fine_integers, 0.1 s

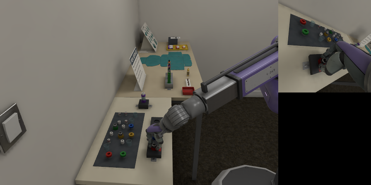R 602 334 32, 1 1 -100, 86 -51 0, 20, tips 15 29 122, 24 63 123, 6 64 122, -8 29 64, -17 31 56. Base. Camera 423 1030 671, 28 -84 -46, -96 -29 -6
60213,33364,3214,-27197,-15594,-211,1954,1533,2891,12171,2363,6298,12292,602,6391,12216,-788,2879,6429,-1673,3064,5597,0,0,0

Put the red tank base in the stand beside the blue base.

60218,33327,3277,-27201,-15590,-207,539,1583,3243,12071,2364,6096,12241,601,6288,12110,-788,2879,6429,-1600,3071,5756,10,-14,-1
